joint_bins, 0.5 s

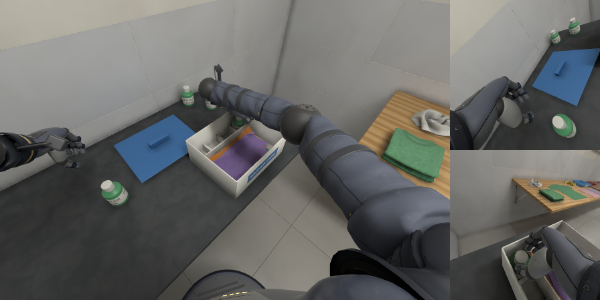R joints 75 12 -82 48 36 -104 151, 700 -243 107, 38 -16 -91, -35 -94 2, 39, tips 15 20 125, 20 74 126, 4 74 126, -13 74 122, -28 76 110. L joints 85 74 -86 124 52 -61 57, 523 287 211, 14 -1 -99, -99 6 -14, 28, tips 15 -25 124, 21 -68 125, 4 -68 126, -12 -69 122, -28 -71 109. Torso joints 699. Base. Head -15 50. Camera 125 -20 606, 62 -17 -77, -26 -97 0

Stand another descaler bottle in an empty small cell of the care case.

138 132 127 137 134 118 125 104 128 128 128 128 128 128 128 128 128 128 128 128 128 128 128 128 128 128 128 128 128 128 76 128 128 128 128 128 128 128 128 128 128 128 128 128 128 128 128 128 128 128 128 128
